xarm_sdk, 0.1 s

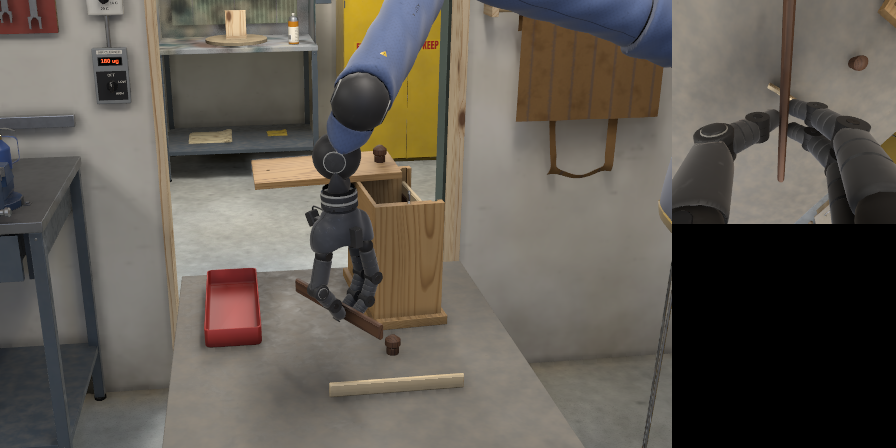R 761 186 169, -5 -2 -100, -76 -65 5, 5, tips 0 -15 176, 15 12 178, -15 13 178. Base. Camera 668 1509 797, 8 -94 -34, -100 -8 -1
arm.set_servo_cartesian([760.6, 186.4, 168.9, 177.2, 0.7, -49.7])
arm.set_gripper_position(26)
arm.move_thumb(0.0, -14.7, 176.1)
arm.move_index(15.2, 12.2, 178.0)
arm.move_middle(-15.2, 12.8, 177.6)
base.move(0.0, 0.0, 0.0)

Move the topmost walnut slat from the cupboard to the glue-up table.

arm.set_servo_cartesian([779.6, 224.7, 134.7, 177.6, 0.5, -46.7])
arm.set_gripper_position(0)
arm.move_thumb(0.0, -1.0, 170.0)
arm.move_index(15.2, 0.8, 173.5)
arm.move_middle(-15.2, 2.6, 173.4)
